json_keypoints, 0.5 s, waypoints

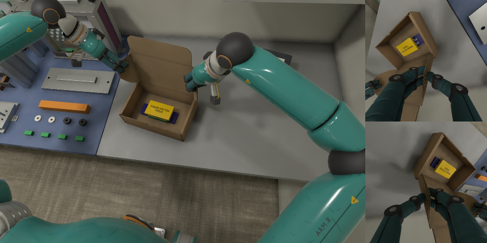R 568 -68 961, 21 40 -89, -47 84 27, 0, tips 0 -8 144, 12 6 147, -12 6 146. L 596 181 963, 13 -44 -89, 65 71 -26, 0, tips 0 8 144, 12 -5 147, -12 -6 146. Base. Camera 208 -162 1505, 39 17 -90, 24 -97 -8
{"right": {"points": [543.0, -116.1, 1067.7, 572.8, -76.4, 958.0, 563.3, -59.6, 963.3], "thumb": [0.0, -7.7, 144.2], "index": [11.5, 6.2, 146.8], "middle": [-11.5, 5.9, 146.0]}, "left": {"points": [580.4, 234.0, 1070.0, 602.0, 188.5, 960.6, 589.0, 174.2, 965.8], "thumb": [0.0, 7.9, 144.3], "index": [11.5, -5.4, 146.8], "middle": [-11.5, -6.5, 145.7]}, "base": [0.0, 0.0, 0.000]}

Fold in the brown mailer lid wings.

{"right": {"points": [540.6, -89.5, 1078.5, 565.2, -52.8, 966.2, 554.4, -31.2, 973.7], "thumb": [0.0, -12.5, 144.0], "index": [11.5, 11.5, 146.4], "middle": [-11.5, 10.5, 146.0]}, "left": {"points": [572.0, 209.8, 1080.4, 588.5, 167.7, 968.6, 572.8, 149.3, 976.1], "thumb": [0.0, 12.9, 144.0], "index": [11.5, -10.4, 146.5], "middle": [-11.5, -11.0, 145.6]}, "base": [-0.1, 0.0, 0.000]}
